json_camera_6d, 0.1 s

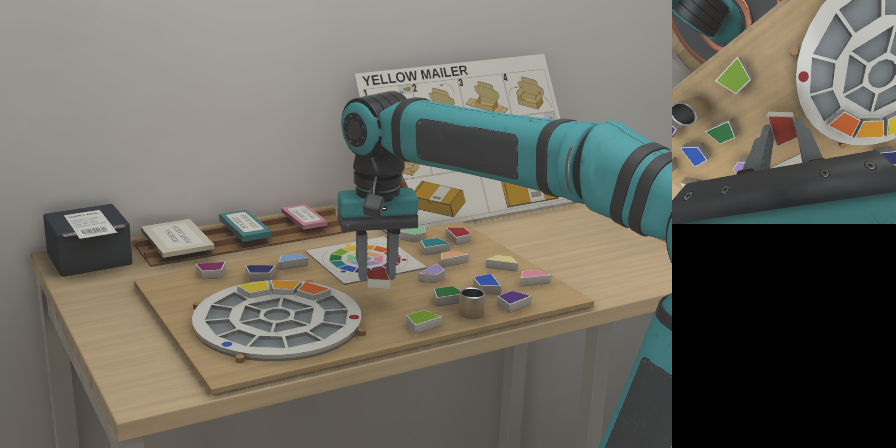R 60 69 1494, 0 93 36, -99 5 -11, 31. Camera 667, 0 -93 -36
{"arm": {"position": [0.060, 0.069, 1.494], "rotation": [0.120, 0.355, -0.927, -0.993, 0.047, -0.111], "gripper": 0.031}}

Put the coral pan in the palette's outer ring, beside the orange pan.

{"arm": {"position": [0.008, 0.072, 1.484], "rotation": [0.357, 0.332, -0.873, -0.934, 0.131, -0.332], "gripper": 0.000}}
